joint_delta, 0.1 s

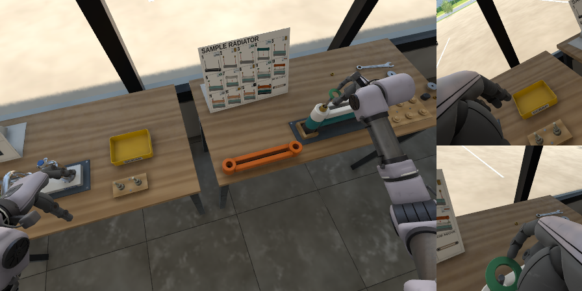R joints 16 44 88 30 -67 61, 565 -568 267, 29 30 -91, 61 -79 -6, 27, tips 15 17 109, 23 75 110, 5 45 63, -12 42 56, -28 39 51. L joints 6 36 136 38 -93 33, 450 311 336, 0 -20 -98, -100 0 0, 96, tips 15 12 123, 26 -105 124, 5 -106 125, -16 -106 122, -40 -102 103. Torso joints 602. Base. Head -17 64. Camera 219 -18 874, 42 -13 -90, -30 -96 0

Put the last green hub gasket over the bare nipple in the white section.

R504471468476525484485t502508498i500493497m500499501r500500500l500500500 L499502500501501501500 B500500500 E500500
